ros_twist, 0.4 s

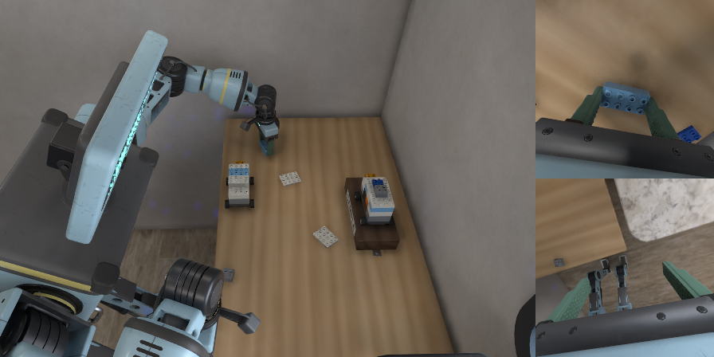R 377 -210 295, 0 0 -100, 0 -100 0, 110. L 430 602 24, 0 -1 -100, -43 90 -1, 63. Base. Camera 502 -498 1066, -4 67 -74, 100 6 0

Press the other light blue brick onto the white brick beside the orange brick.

right_twist: {linear: {x: 0.000, y: 0.000, z: 0.000}, angular: {x: 0.00, y: 0.00, z: 0.00}}
right_gripper: {position: 0.110}
left_twist: {linear: {x: -0.014, y: -0.045, z: 0.123}, angular: {x: 0.00, y: 0.00, z: -0.71}}
left_gripper: {position: 0.053}
cmd_vel: {linear: {x: 0.000, y: 0.000}, angular: {z: 0.000}}
